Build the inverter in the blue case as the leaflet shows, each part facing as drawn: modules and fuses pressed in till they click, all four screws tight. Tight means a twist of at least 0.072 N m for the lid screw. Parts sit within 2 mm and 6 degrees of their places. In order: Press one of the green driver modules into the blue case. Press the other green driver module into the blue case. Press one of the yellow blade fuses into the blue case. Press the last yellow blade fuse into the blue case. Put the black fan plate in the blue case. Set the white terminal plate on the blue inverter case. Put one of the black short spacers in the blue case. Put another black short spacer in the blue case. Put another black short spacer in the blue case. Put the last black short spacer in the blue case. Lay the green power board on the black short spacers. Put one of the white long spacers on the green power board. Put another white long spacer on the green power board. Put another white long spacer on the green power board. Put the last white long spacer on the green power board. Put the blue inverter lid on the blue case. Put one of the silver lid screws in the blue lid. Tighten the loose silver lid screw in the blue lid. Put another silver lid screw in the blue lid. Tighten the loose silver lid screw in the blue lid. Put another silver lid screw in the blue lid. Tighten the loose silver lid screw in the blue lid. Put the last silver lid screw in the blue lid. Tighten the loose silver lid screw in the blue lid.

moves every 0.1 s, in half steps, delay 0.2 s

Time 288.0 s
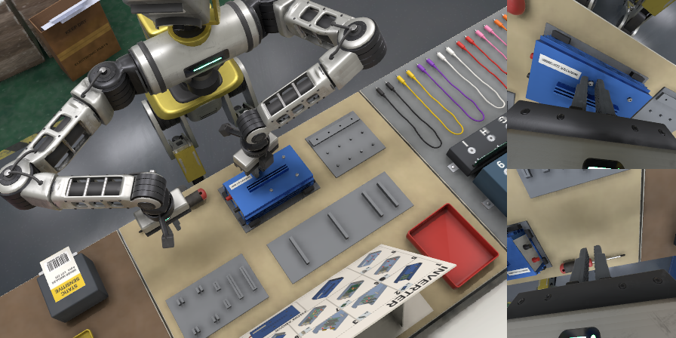C562 R441759346500600500415500447011e369712355 L491772389500600500563500578014e550688420

L500500500500496500500
L500498500500500500486
hold
hold
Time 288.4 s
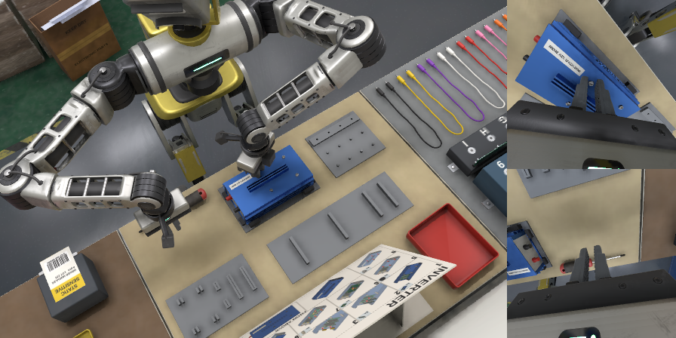C562 R441759346500600500415500447011e369712355 L491772389500600500546500589014e549687420

hold
L500500500500508500500
L500500500500546500500
L501500501500588500500
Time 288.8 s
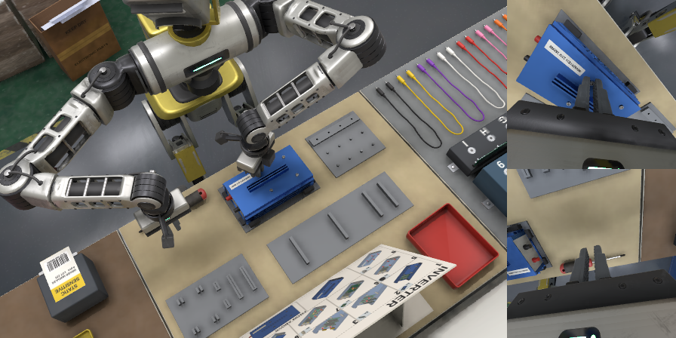C562 R441759346500600500415500447011e369712355 L491772389500600499547500588008e549687420

L501500501500606500500
L501500501500610500500e504512499
L501500501500610500500
L501500501500610500500
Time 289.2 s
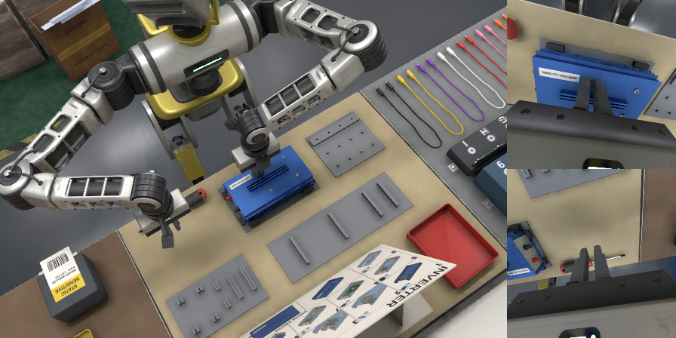C562 R441759346500600500415500447011e369712355 L491772389500600500591501542008e551690420

L501500501499610499500
L501500501499610499500
L503500503500610500500
L503500503500610500500e503508500
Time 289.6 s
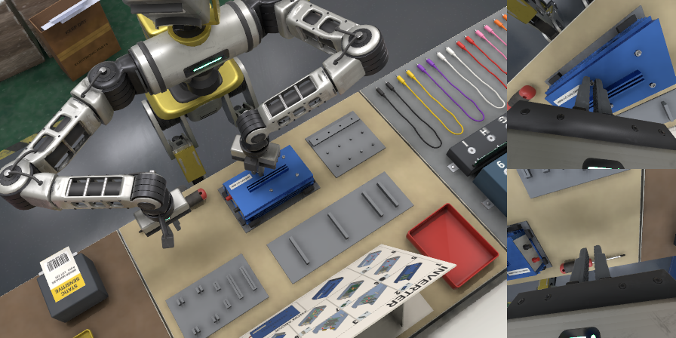C562 R441759346500600500415500447011e369712355 L491772389500600500592500460008e552693420

L504500502499610499500
L504500502500610497500
L504500502500610497500
L503500500500610500500
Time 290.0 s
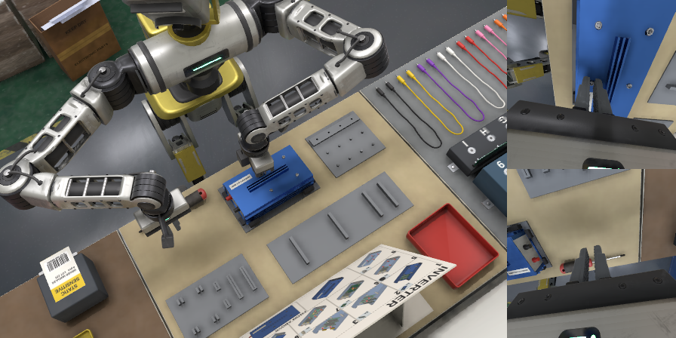C562 R440759346500600500415500447011e369712355 L490772389499600499532500405008e553695420

L503500500500610500500e504506502
L503500500499610499500
L504500499499610499500
L504500499499610499500
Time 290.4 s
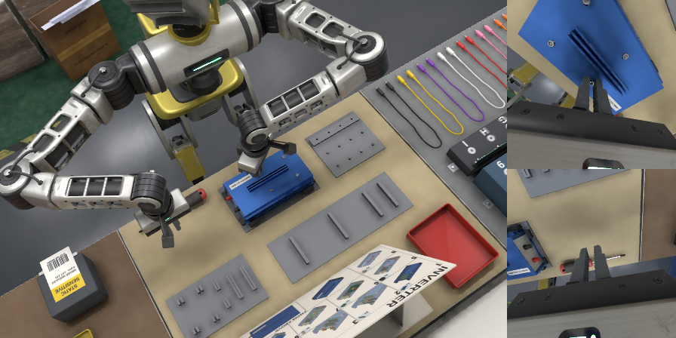C562 R441759346500600500415500447011e369712355 L491772389499600500452500413008e554698420

L504500499499610499500e500504500
L504500499499610499500
L501500499499610499500
L501500499499602499500
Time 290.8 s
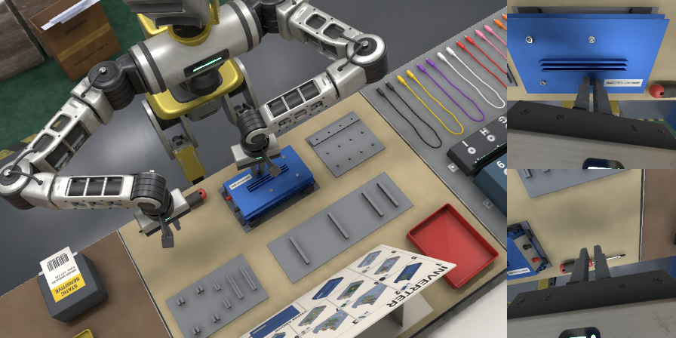C562 R440759346500600500415500447011e369712355 L491772390500600500403500478008e554700420

L501500499500564500500
L501500499500522500500
hold
hold
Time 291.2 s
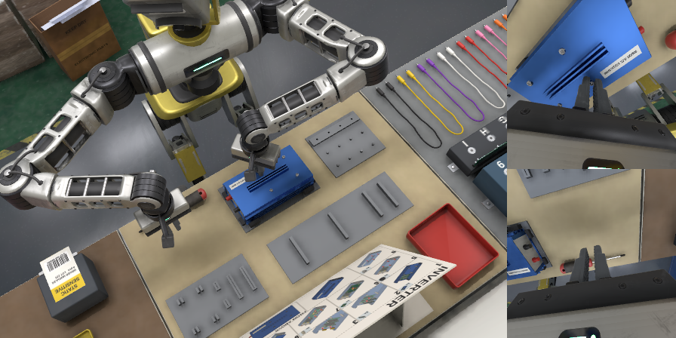C562 R441759346500600500415500447011e369712355 L491772390500600500407500536008e555702420

L501500499500500500515
L501500499500500500506
hold
hold
L500500500500476500500
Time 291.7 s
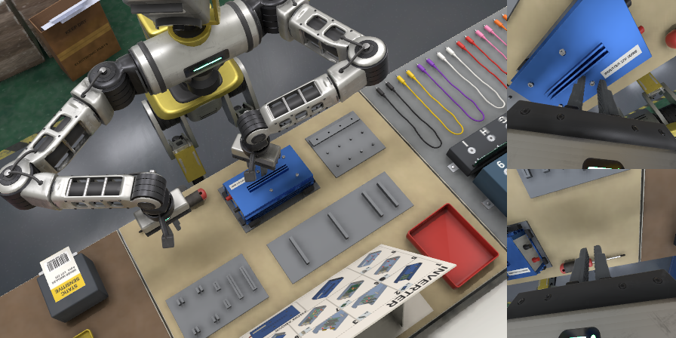C562 R441759346500600500415500447011e369712355 L491772389500600500407500536014e555702420

L500500500500430500500e497488500
L500500500500400500500
L499500501500392500500
L499500501500390500500
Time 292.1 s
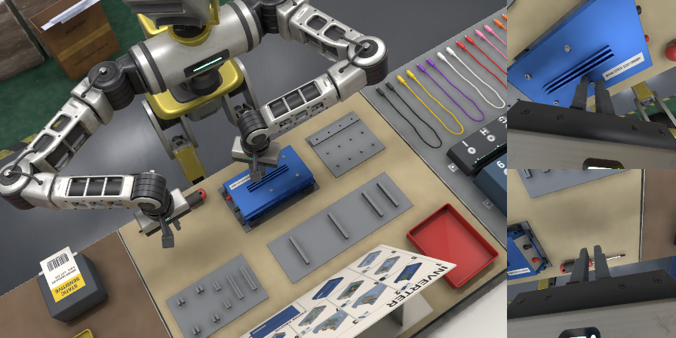C562 R441759346500600500415500447011e369712355 L491772389500600500401500513014e555701420

L500500500500390500500
L500500500500390500500e499486501
L500500500501390501500
L500500500501390501500
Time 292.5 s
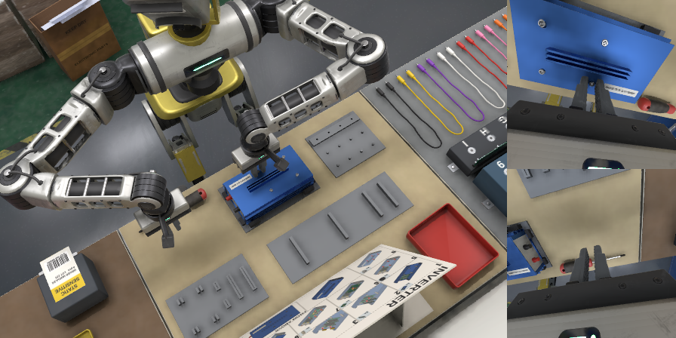C562 R441759346500600500415500447011e369712355 L491772389500600500424500436014e554699420

L500500500501390499500
L500500500501390499500e493484498
L500500500500390500500
L500498500500390500500
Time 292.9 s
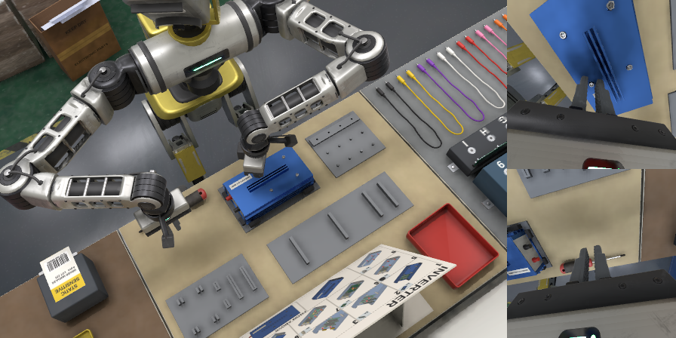C562 R441759346500600500415500447011e369712355 L491772389500600500497500400014e554697420

L500498500500390500500
L500500500500390500500
L500500500500390500500e496486501
L500500500500390500500
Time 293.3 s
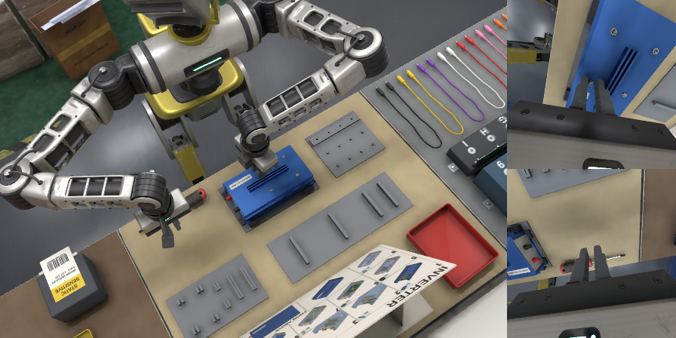C562 R441759346500600500415500447011e369712355 L491772389500600500572500430014e553694420

L500500500500390500500
L500500500500390500500e492482500
L500500500500390500500
L500500500500390500500
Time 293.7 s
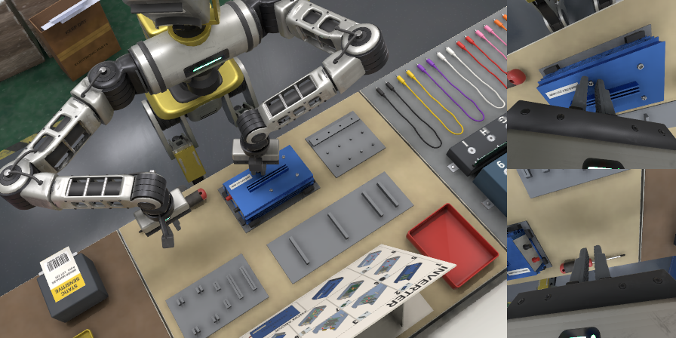C562 R441759346500600500415500447011e369712355 L491772389500600500600500507014e552692420

L499500501501390501500
L500500500503414500500e493484501
L500500500500460500500
L500500500500490500500
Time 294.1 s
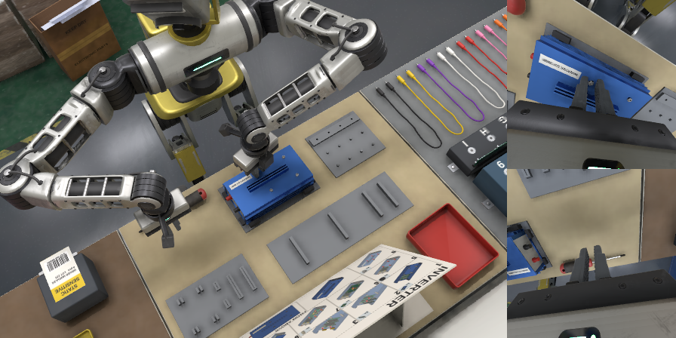C562 R441759346500600500415500447011e369712355 L491772390500600500562500579014e550688420

hold
L500500500500500500486
hold
hold
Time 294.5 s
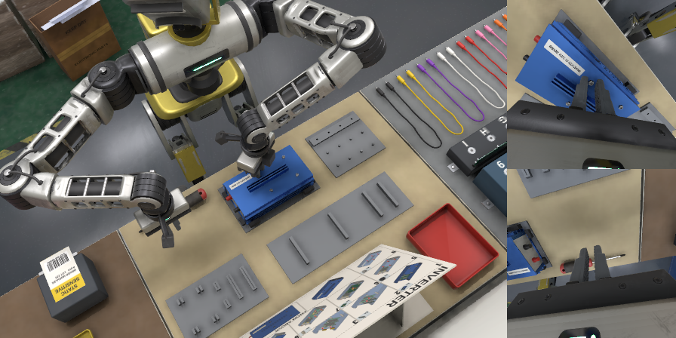C562 R441759346500600500415500447011e369712355 L491772389500600500546500589014e549687420

hold
L501500501500526500500
L501500501500570500500
L501500501500600500500
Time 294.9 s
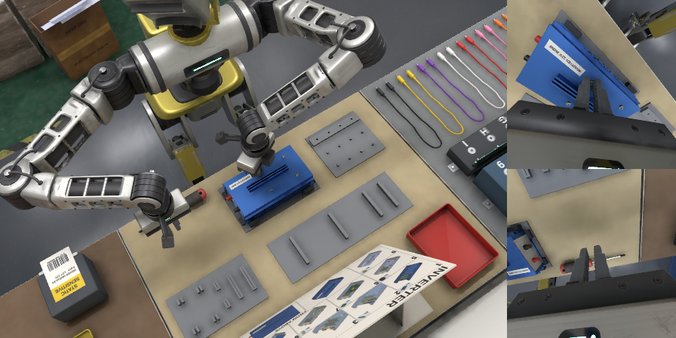C562 R441759346500600500415500447011e369712355 L491772389500600500549500587008e549687420

L501500501500610500500
L501500501500610500500
L501500501499610499500e506510500
L501500501499612499500
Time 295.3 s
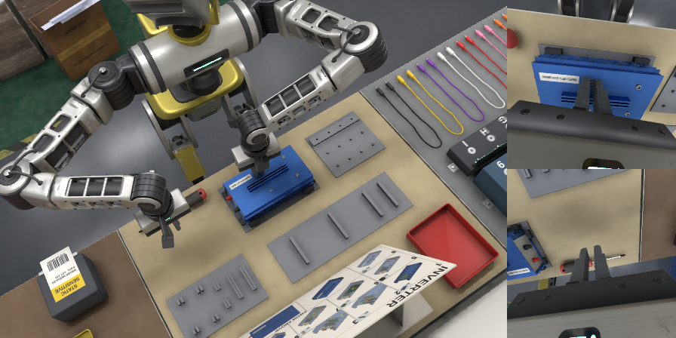C562 R441759346500600500415500447011e369712355 L491772389499600500595501532008e551690420

L501500501500612500500
L501500501500612500500
L501500501500612500500e503508500
L504500502500610500500
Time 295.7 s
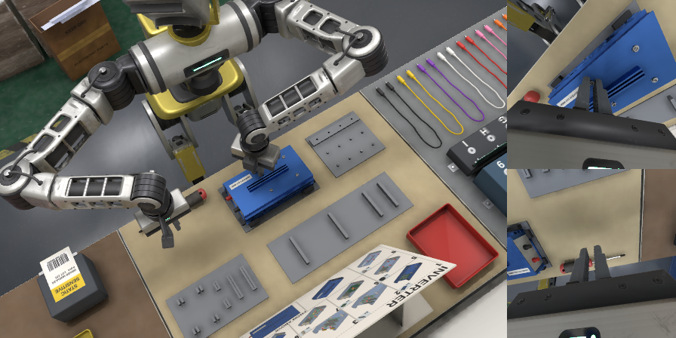C562 R441759346500600500415500447011e369712355 L491772389499600500587500451008e552693420

L504500502499610499500
L503500500499612499500
L503500500500612497500
L503500500499610499500e503506500
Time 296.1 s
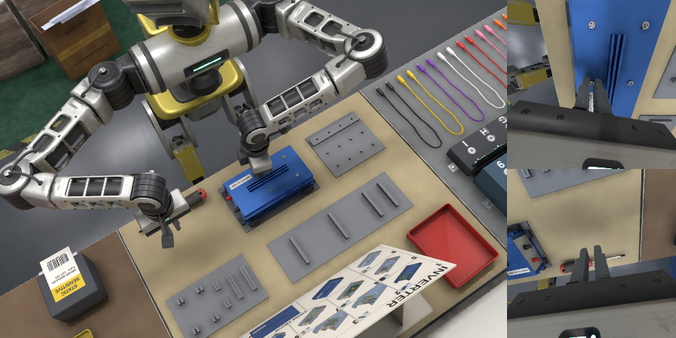C562 R440759346500600500415500447011e369712355 L491772389499600500523500403008e553696420

L503500500500610500500
L503500500500612500500
L503500500499612499500
L504500499499610499500e500504500
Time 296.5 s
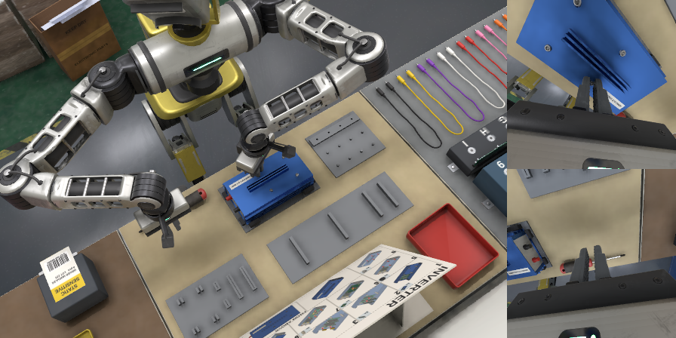C562 R441759346500600500415500447011e369712355 L491772389499600500452500412008e554698420

L504500499499610499500
L503500500499610499500
L501500499500610500500
L501500499500586500500
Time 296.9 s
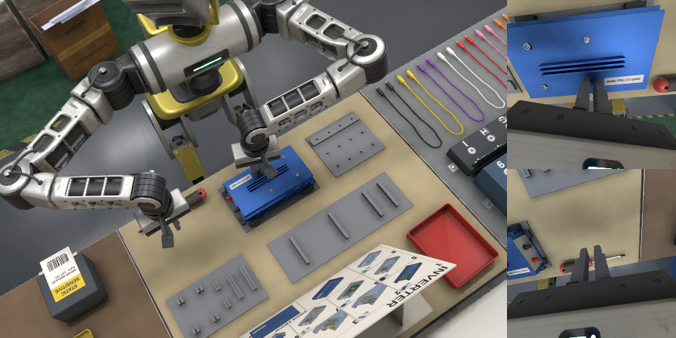C562 R440759346500600500415500447011e369712355 L491772390500600500403500477008e554700420

L501500499500542500500
Le501492501
hold
hold
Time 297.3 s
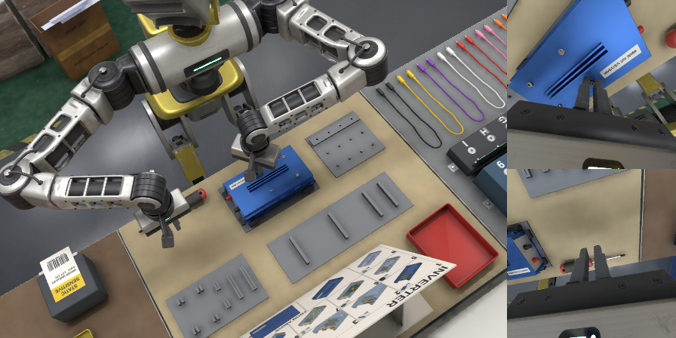C562 R441759346500600500415500447011e369712355 L491772390500600501407499537008e555702420

hold
L501500499499500499515
L501500499499500499506
hold
hold
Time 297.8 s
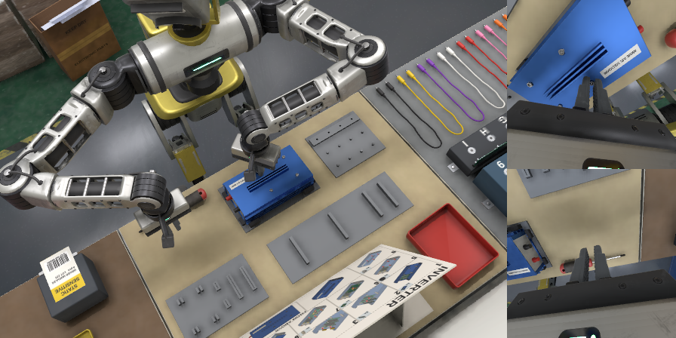C562 R441759346500600500415500447011e369712355 L491772390500600500407500537010e555701420

hold
hold
hold
hold
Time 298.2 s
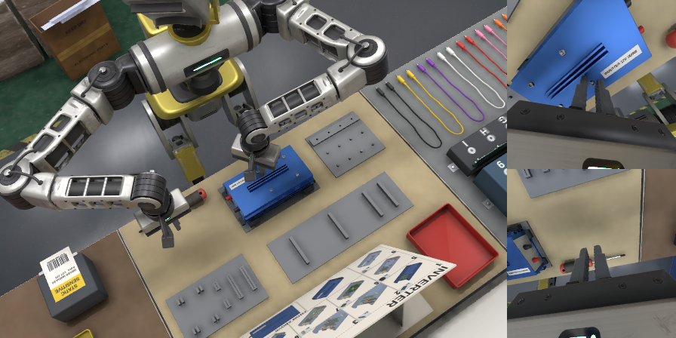C562 R441759346500600500415500447011e369712355 L491772389500600500407500537014e555701420

L500500500500474500500
L500500500500430500500
L500500500500400500500
L500500500501392501500
L500500500501390501500e499490501
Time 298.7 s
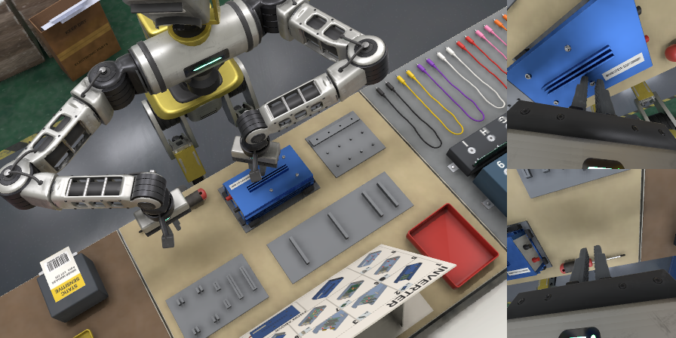C562 R441759346500600500415500447011e369712355 L491772389500600500401500513014e554701420

L500500500500390500500
L500498500500390500500
L500500500500390500500
L500500500500390500500e497490500
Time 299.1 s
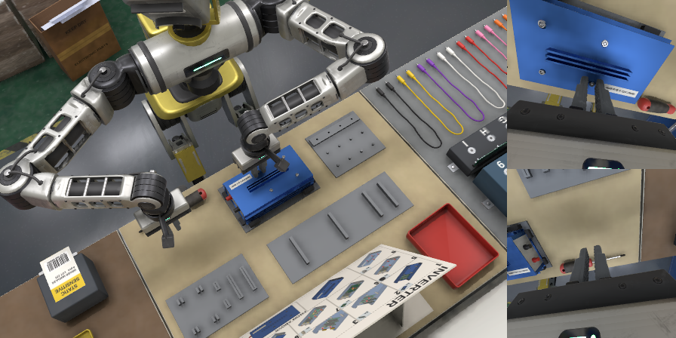C562 R441759346500600500415500447011e369712355 L491772389500600500424500436014e554699420

L499500501500390500500
L499500501501390501500e494486500
L500500500501390501500
L501500499500390500500
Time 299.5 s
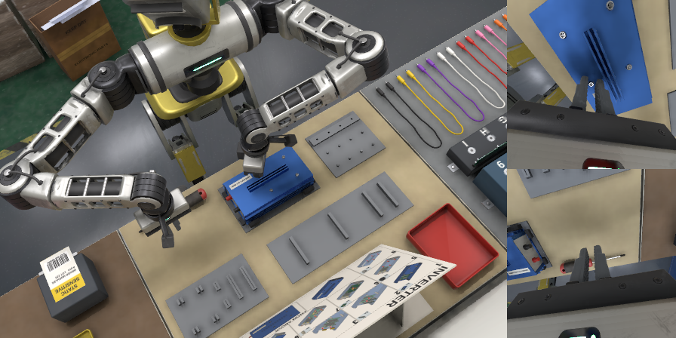C562 R441759346500600500415500447011e369712355 L491772389500600500497500400014e554697420

L500500500501390499500
L500500500501390499500
L500500500500390500500e492484500
L500500500500390500500
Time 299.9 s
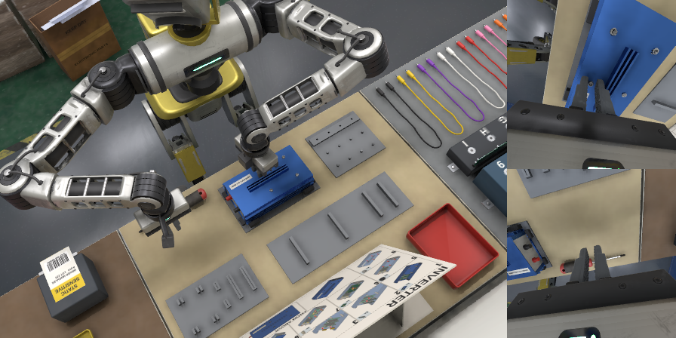C562 R441759346500600500415500447011e369712355 L491772389500600500572500430014e553695420

L500498500500390500500
L500498500500390500500
L500500500500390500500
L500500500500390500500e490480501
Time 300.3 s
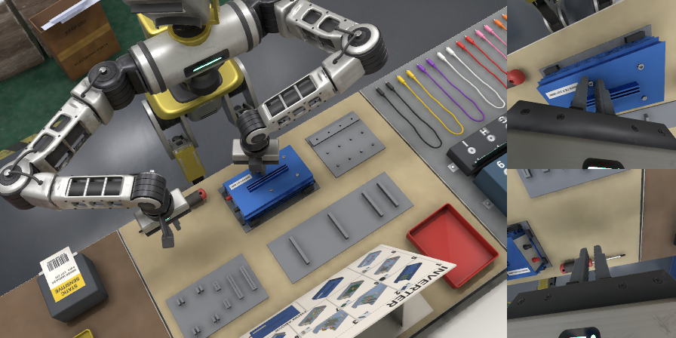C562 R441759346500600500415500447011e369712355 L491772389500600500600500496014e551692420

L500500500500390500500
L500500500500414500500
L500500500501460501500
hold
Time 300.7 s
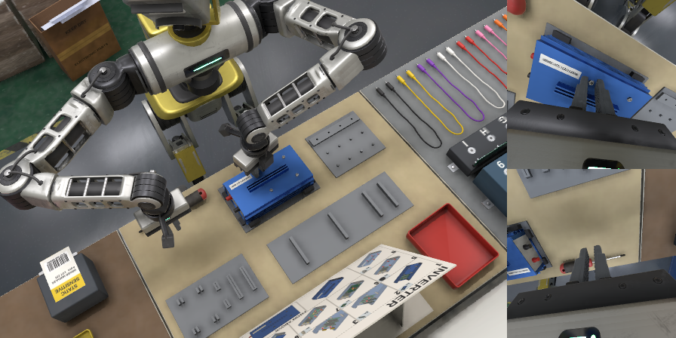C562 R441759346500600500415500447011e369712355 L491772389500600500562500579014e550688420

L500500500500500500500
L500500500500500500486
hold
hold
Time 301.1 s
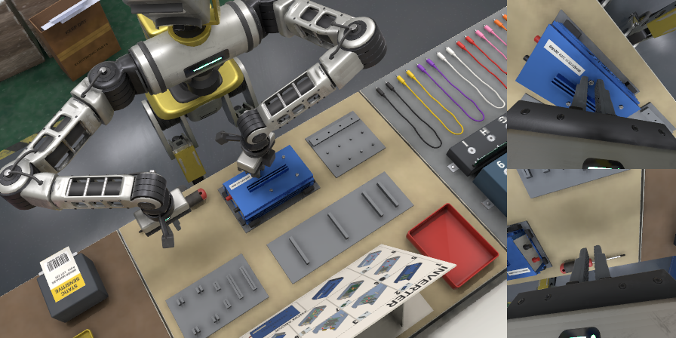C562 R441759346500600500415500447011e369712355 L491772389500600500547500588014e550687420

hold
L501500501501524499500
L501500501500570500500
L501500501500600500500
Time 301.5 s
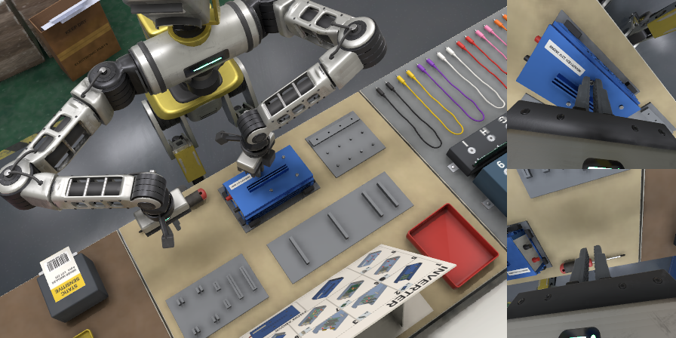C562 R441759346500600500415500447011e369712355 L491772389499600500549500587008e550687420

L501500501499610499500e503512497
L501500501499610499500
L501500501500610500500
L501500501500612500500
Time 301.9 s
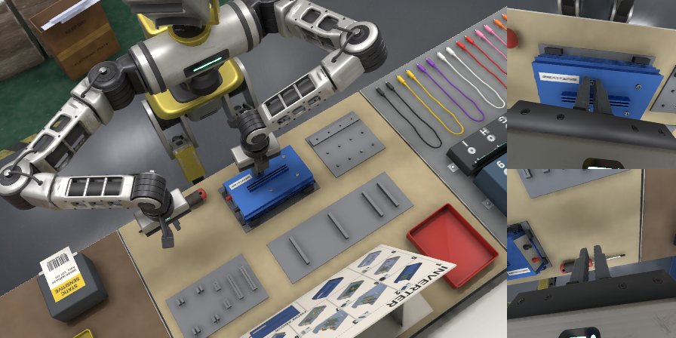C562 R441759346500600500415500447011e369712355 L491772389500600500595500532008e551690420

L501500501500612500500e506510500
L501500501500612500500
L503500503499612499500
L504500502499610499500
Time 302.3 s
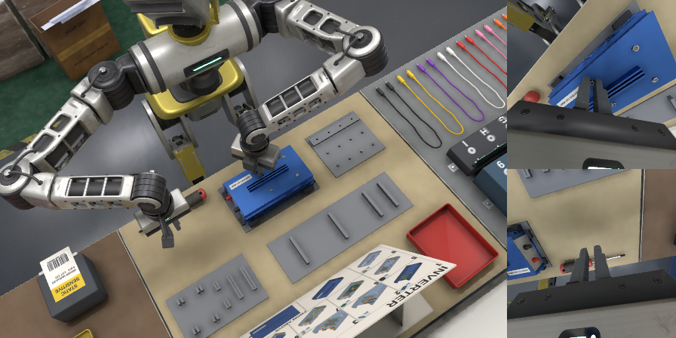C562 R441759346500600500415500447011e369712355 L491772389500600500587500451008e552693420

L504500502500610500500
L504500502501612499500e503506500
L503500500500612497500
L503500500499610499500
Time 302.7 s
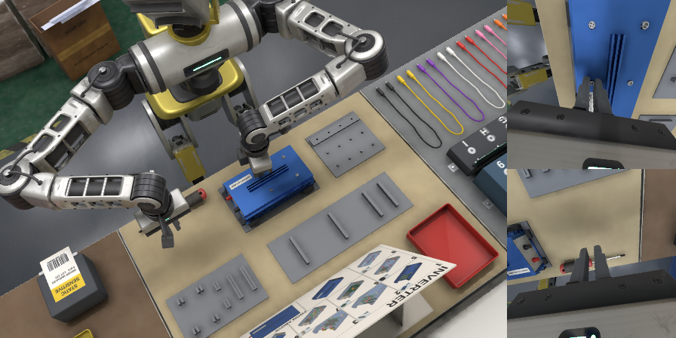C562 R440759346500600500415500447011e369712355 L490772389499600500523500403008e554697420

L503500500499610499500
L504500499499612499500
L504500499500612500500e501504501
L504500499500610500500
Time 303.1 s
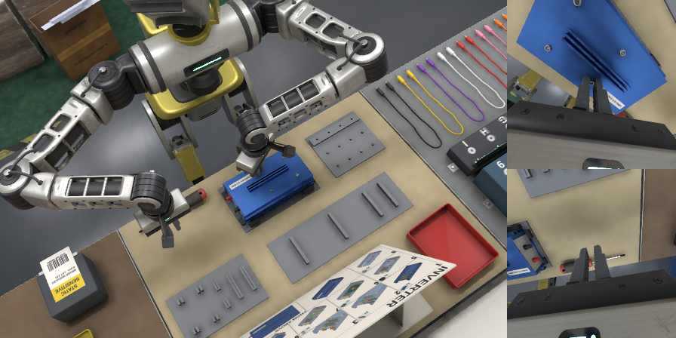C562 R441759346500600500415500447011e369712355 L491772390500600500443500418008e554699419

L504500499499610499500
L503500497499610499500
L501500499499610499500e503502500
L501500499497586500500
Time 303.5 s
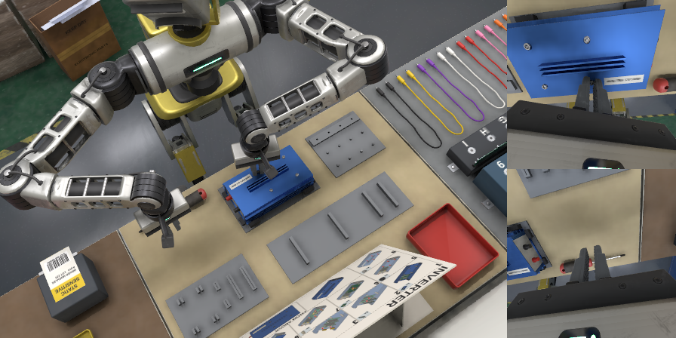C562 R440759346500600500415500447011e369712355 L491772390500600500401500488008e554700420

L501500499500542500500
hold
hold
L501500499499500499514
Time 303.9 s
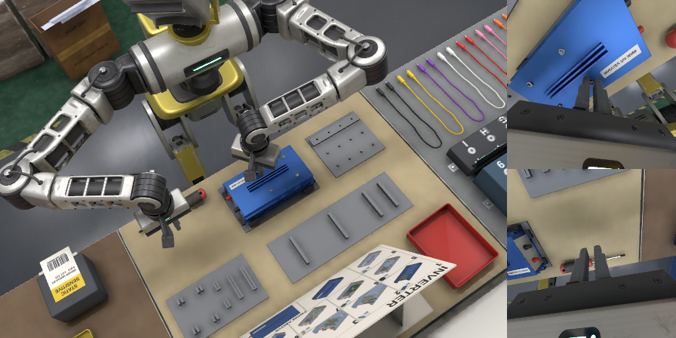C562 R441759346500600500415500447011e369712355 L491772390500600501407500536008e555701420

L501500499499500499506
hold
hold
L500500500500492500500
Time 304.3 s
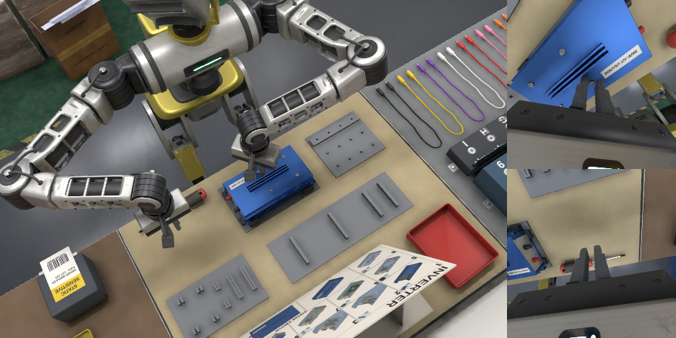C562 R441759346500600500415500447011e369712355 L491772389500600500407500536014e554701419

L500500500500454500500
L500500500500412500500
L500500500500394500500
L500500500500390500500e499488501
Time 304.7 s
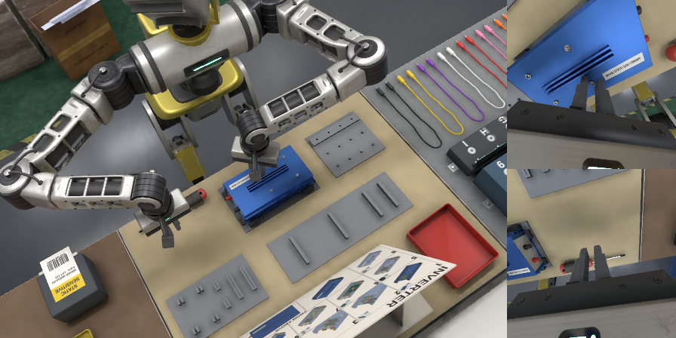C562 R441759346500600500415500447011e369712355 L491772389500600500401500513014e554701419

L500500500500390500500
L499500501501390501500
L500500500500390500500
L500500500500390500500e499486501
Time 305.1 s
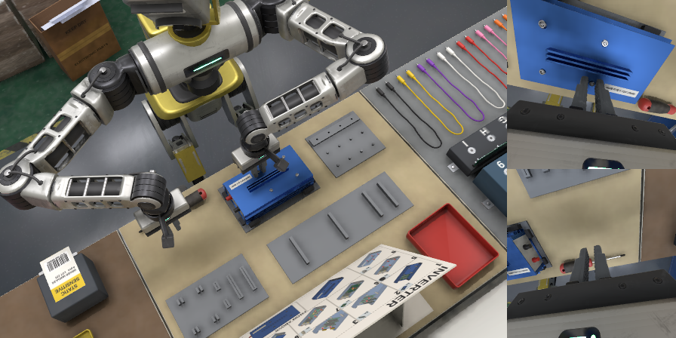C562 R441759346500600500415500447011e369712355 L491772389500600500423500436014e554699419

L500500500500390500500
L500500500500390500500
L500500500500390500500
L500500500500390500500
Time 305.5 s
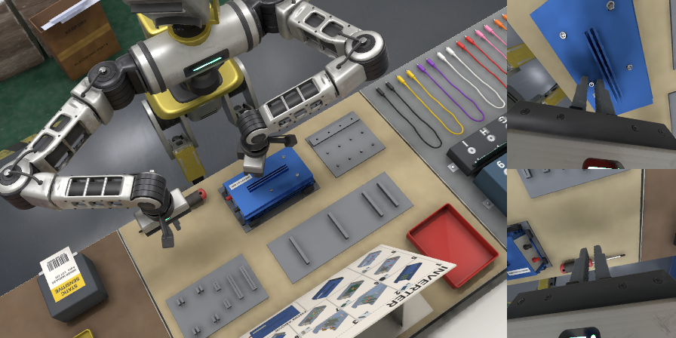C562 R441759346500600500415500447011e369712355 L491772389500600500497500400014e554697420

L500500500500390500500e494484500
L499500501500390500500
L499500501500390500500
L500500500500390500500
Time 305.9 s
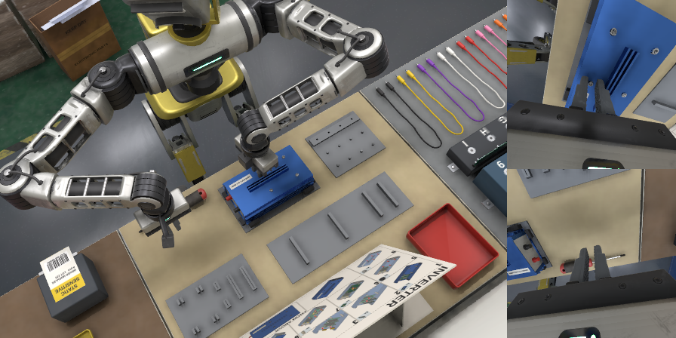C562 R441759346500600500415500447011e369712355 L491772389500600500572500431014e553695420

L501500499500390500500e493484501
L500500500500390500500
L500498500501390501500
L500500500501390501500
